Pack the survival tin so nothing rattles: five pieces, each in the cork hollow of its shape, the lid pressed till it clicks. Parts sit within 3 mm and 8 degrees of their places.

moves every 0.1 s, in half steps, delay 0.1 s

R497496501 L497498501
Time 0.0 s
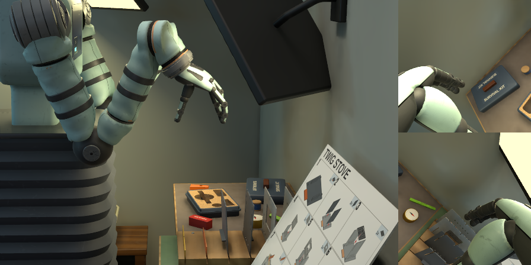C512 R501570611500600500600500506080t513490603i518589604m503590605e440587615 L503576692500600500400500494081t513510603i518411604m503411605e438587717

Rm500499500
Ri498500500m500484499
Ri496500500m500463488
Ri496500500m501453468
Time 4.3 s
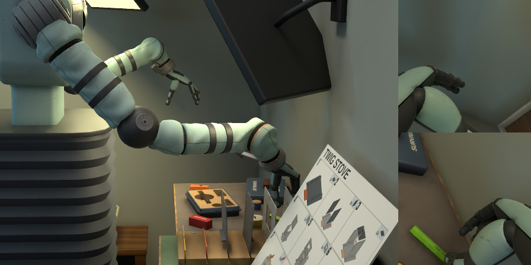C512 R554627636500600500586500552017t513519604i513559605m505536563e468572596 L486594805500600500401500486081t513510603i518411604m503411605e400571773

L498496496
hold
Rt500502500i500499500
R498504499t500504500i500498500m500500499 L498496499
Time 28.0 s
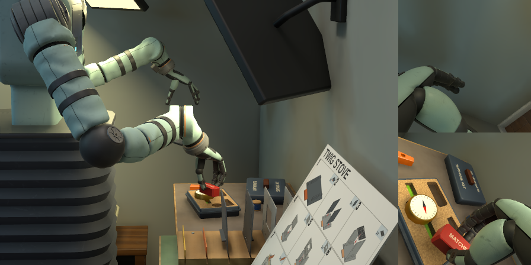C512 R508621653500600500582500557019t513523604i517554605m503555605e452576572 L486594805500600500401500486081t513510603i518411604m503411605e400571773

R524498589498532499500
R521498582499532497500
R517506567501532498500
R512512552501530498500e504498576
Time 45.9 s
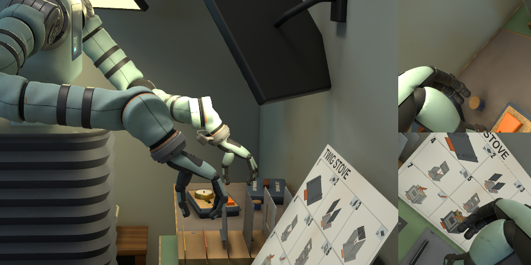C512 R502594525500600500600500497033t512517604i518562605m503562605e406541529 L528620659500600500400500501043t512488605i518433605m503433605e459574719

L547506516500536500500
L542514517498534499500
L524516511498522499500
L507516505
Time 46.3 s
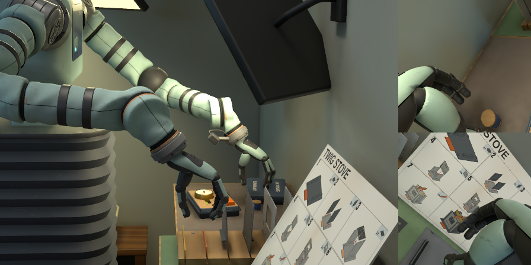C512 R502594524500600500600500497033t512517604i518562605m503562605e406541529 L538622662500600500404500526043t512488605i518433605m503433605e467566724

L499508502500502500500
hold
hold
hold
L499504502t500497500i500501500m500501500
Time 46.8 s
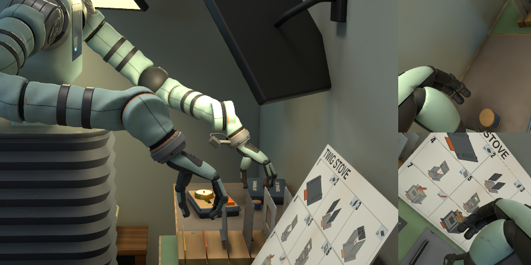C512 R502594524500600500600500497033t512517604i518562605m503562605e406541529 L538624662500600500404500529043t512488605i518433605m503433605e467566724

L499514502t501493499i500504499m500502499
L499524502498500499500t500498500i500501500m500501500
L499532502t500494499i500504500m500503500
L499532502t500501500i500501500m500502500
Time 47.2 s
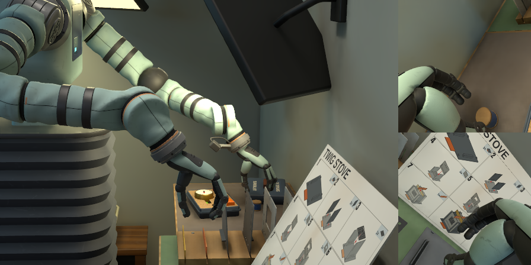C512 R502594524500600500600500497033t512517604i518562605m503562605e406541529 L539628662500600500404500528037t513484604i518435605m503434605e467566722

L499526502
L499516502
L497508501
L497502501t500501500
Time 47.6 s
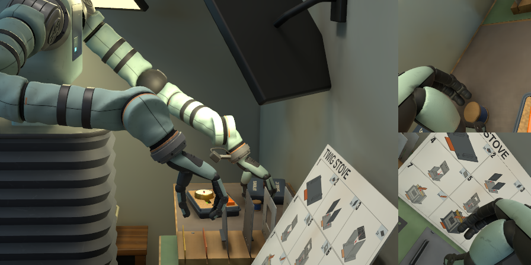C512 R502594524500600500600500497033t512517604i518562605m503562605e406541529 L539634662500600500404501528036t513484604i518437605m503436605e466567719

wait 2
Lt500498500i500502500m500502500
Lt500495500i500504500m500504500
Li500504500m500504500
L498496503t500496500i500504500m500504500
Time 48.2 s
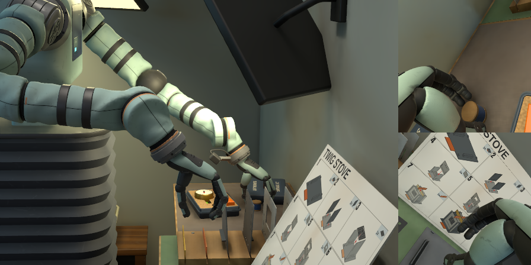C512 R502594524500600500600500497033t512517604i518562605m503562605e406541529 L539635662500600500404501529033t513483604i518438605m503438605e466567719

Lt500496500i500504500m500504500
L499496502i500504500m500504500
Lt500496500i500504500m500504500
Lt500499500i500504500m500504500
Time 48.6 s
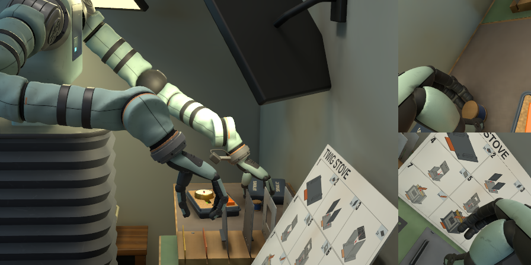C512 R502594524500600500600500497033t512517604i518562605m503562605e406541529 L539635662500600500404501529023t513479604i518443605m503443605e466567719

Lt500501500i500499500m500502500
Lt500495499i500502500
Lt501488497i499505498m500501499
Lt501485496i499508498m500503499
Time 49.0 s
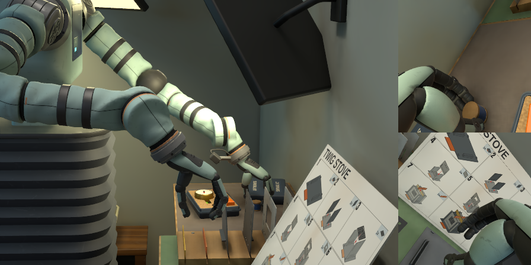C512 R502594524500600500600500497033t512517604i518562605m503562605e406541529 L539635662500600500404501529022t513479605i518444605m503445605e466567719

L499496502
L499484502i500509498m501505499
L496470502502502501500m501505498
L487450498502512501500
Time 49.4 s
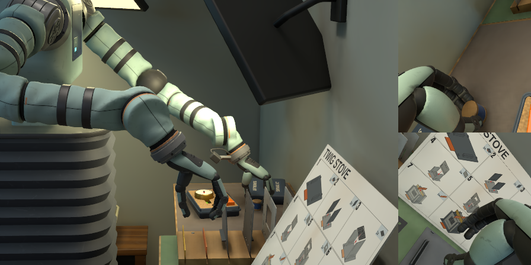C512 R502594524500600500600500497033t512517604i518562605m503562605e406541529 L539634662500600500404501529019t513476604i518444605m503445605e466567719

L476434493500524500500
L449442482499530502500e503492546
L426460473499532502500
L417480469500534500500
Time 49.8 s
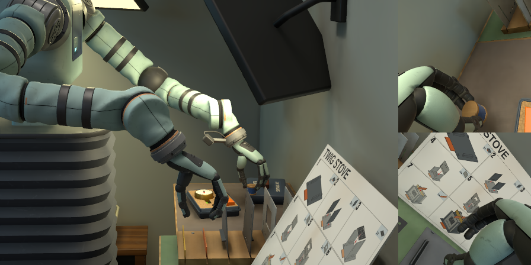C512 R502594524500600500600500497033t512517604i518562605m503562605e406541529 L533622660500600500410500543019t513477604i518445605m504445605e467566728

L417496469500534500500
L429506473499532502500
L446512480499530502500
L470516491499522502500
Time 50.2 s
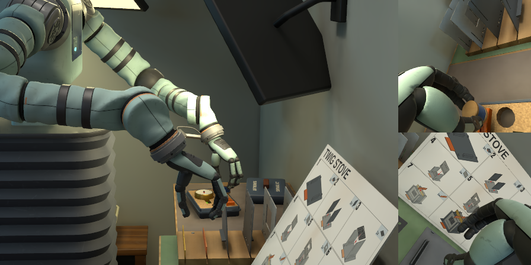C512 R501594524500600500600500497033t512517604i518562605m503562605e406541529 L517621653500600500423500564019t513477604i518445605m504445605e464568733

L487514498499514502500
hold
L499500502
L499498502
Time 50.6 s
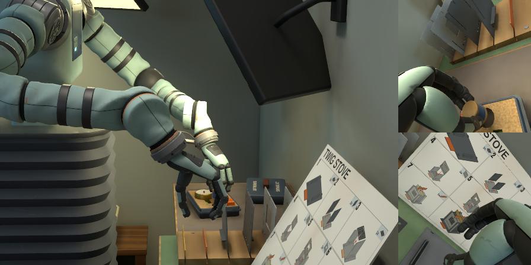C512 R502594525500600500600500497033t512517604i518562605m503562605e406541529 L513624651500600500431500572019t513477604i518445605m504445605e464568734

hold
hold
L497502501
L497508501
L499508502
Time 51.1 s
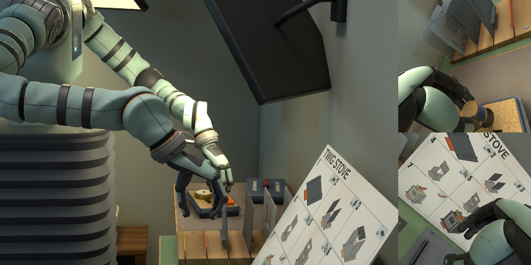C512 R502594524500600500600500497033t512517604i518562605m503562605e406541529 L513624651500600500431500572019t513477604i518445605m504445605e463568733

L499506502
L499508502
L498508503501500498500
L498508503
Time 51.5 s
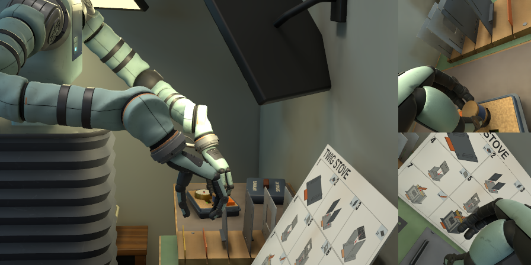C512 R502594524500600500600500497033t512517604i518562605m503562605e406541529 L513627651500600500431500572019t513477604i518445605m504445605e463569733

L497508501
L497506501
L499506502
L499508502
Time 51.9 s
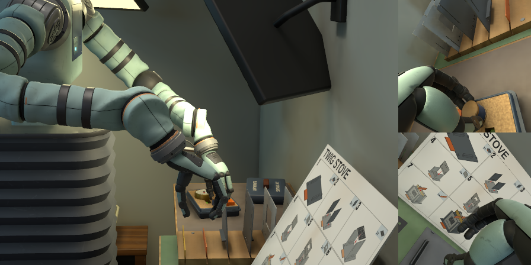C512 R502594524500600500600500497033t512517604i518562605m503562605e406541529 L513629651500600500431500572019t513477604i518445605m504445605e462570732

L497506501
L497502501
hold
hold
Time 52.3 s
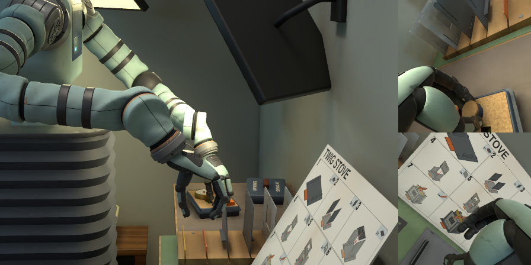C512 R502594524500600500600500497033t512517604i518562605m503562605e406541529 L513631651500600500431500572019t513477604i518445605m504445605e462570731

Lt501491498i499506498m500504499
Lt500497499i500502499m500501499
Lt500501500i500499500m500499500
Lt500501500i500499500m500499500
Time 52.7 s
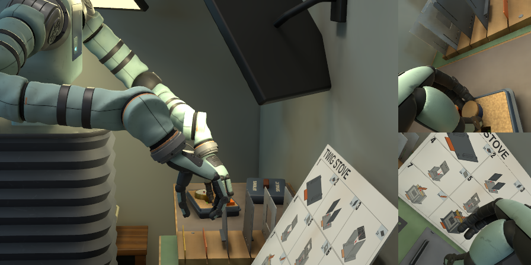C512 R502594524500600500600500497033t512517604i518562605m503562605e406541529 L513631651500600500431500572021t513478604i518444605m503445605e462570731

Lt500501500i500498500m500498500
Lt500502500i500497500m500497500
Lt500506500i500493500m500494500
Lt500505500
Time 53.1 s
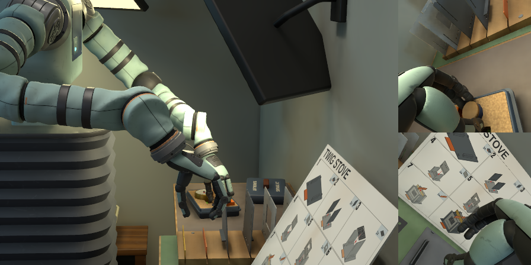C512 R502594524500600500600500497033t512517604i518562605m503562605e406541529 L513631651500600500431500572026t513480604i518441605m503442605e462570731

Li500497500
hold
Lm500499500
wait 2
L499486502
L499474502
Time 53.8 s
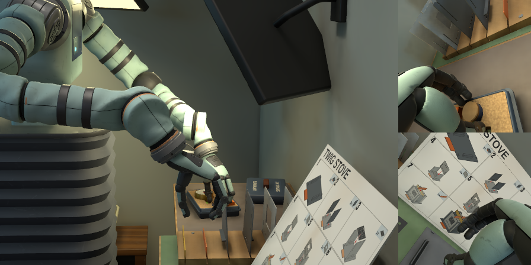C512 R502594524500600500600500497033t512517604i518562605m503562605e406541529 L513631651500600500431500572035t513484604i518437605m503437605e462570731

L500468507497488501500
L500470514499476502500
L500474522500468500500
L501478527500466500500e483514507
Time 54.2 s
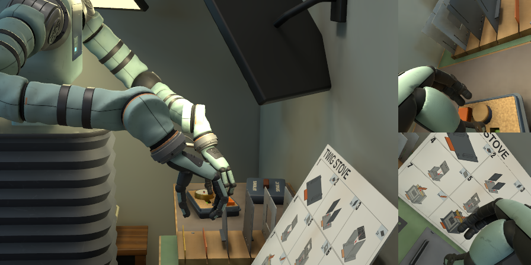C512 R502594524500600500600500497033t512517604i518562605m503562605e406541529 L513625652500600500425500566035t513484604i518437605m503437605e461571733

L503480531501464498500e484512506
L503484531501464498500
L502488526500466500500
L501492520500468500500
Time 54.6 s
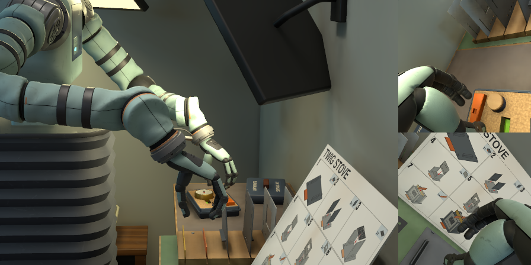C512 R502594524500600500600500497033t512517604i518562605m503562605e406541529 L514621659500600500410500543035t513484604i518437605m503437605e457574735

L501496513500480500500
hold
hold
L503488507501496498500t500499500i499502500m500502500
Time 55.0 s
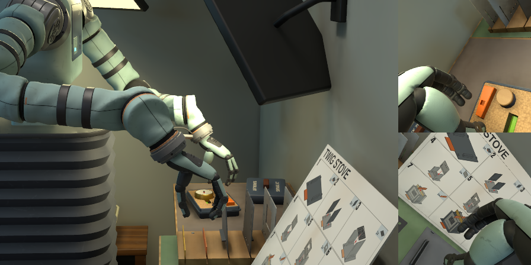C512 R502594524500600500600500497033t512517604i518562605m503562605e406541529 L514621661500600499404500529035t513484604i518437605m503437605e454576733

L510480514503492499500t500496500i499503500m500501500
L528478529502492501500t500499500i500501500m500501500
L548480547500492500500m500501500
L560484561499490497500
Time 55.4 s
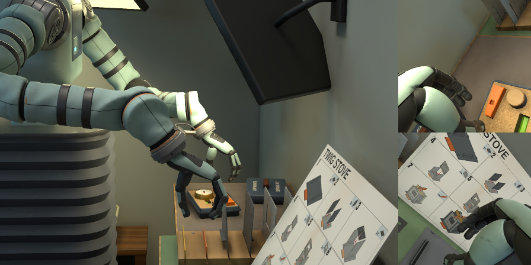C512 R502594524500600500600500497033t512517604i518562605m503562605e406541529 L517618665500600500403500524031t513482604i518439605m503438605e455576734

L566490570501490498500
L569494572500492500500
L569496572500492500500e528468522
L567500568500490500500e527468517
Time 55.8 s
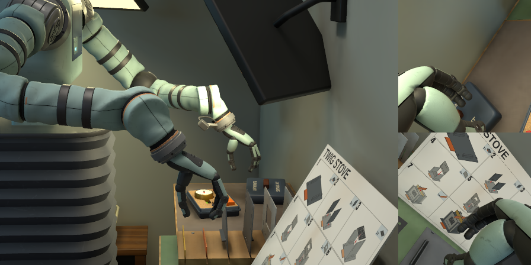C512 R502594525500600500600500497033t512517604i518562605m503562605e406541529 L532616679500600500402500518032t513483604i518439605m503439605e460570739

L562502562498490499500
L550508554499492497500
L536514539501492498500
L517514521
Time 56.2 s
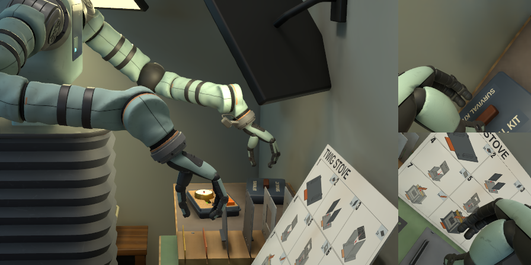C512 R502594524500600500600500497033t512517604i518562605m503562605e406541529 L546618692500600500401500511032t513483604i518439605m503439605e465565741

L503512507
L499508502
hold
hold
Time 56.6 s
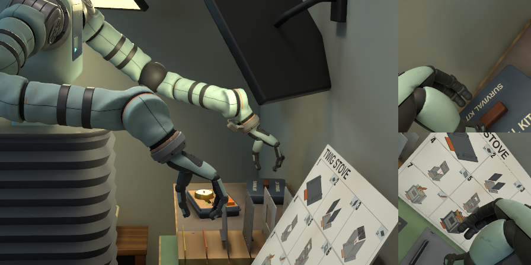C512 R502594524500600500600500497033t512517604i518562605m503562605e406541529 L549621695500600500400500509032t513483604i518439605m503439605e465564740

hold
L497504501i500501500
L497514501t500496500i500503500m500501500
L497524498498500499500t500499500i500502500m500502500
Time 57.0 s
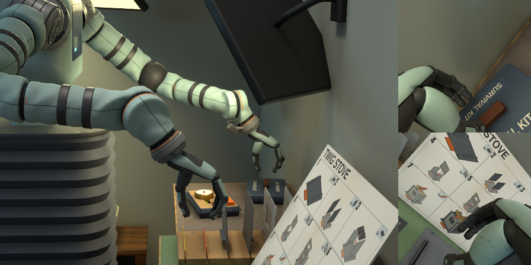C512 R502594525500600500600500497033t512517604i518562605m503562605e406541529 L549622695500600501400500509031t513483604i518439605m503439605e465565740

L495532497t500498500i500502500m500501500
L497530498t501493499i500505499m500503499
L497524501t500499500i500501500m500501500
L499516502t500495499i500504499m500502500
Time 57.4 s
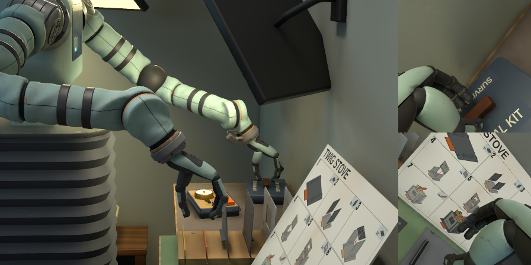C512 R502594524500600500600500497033t512517604i518562605m503562605e406541529 L548629694500600500400500509023t513478604i518443605m503441605e465566737

L499510502t499502501i500498501m500500501
hold
hold
Lt500501500i500499500
hold
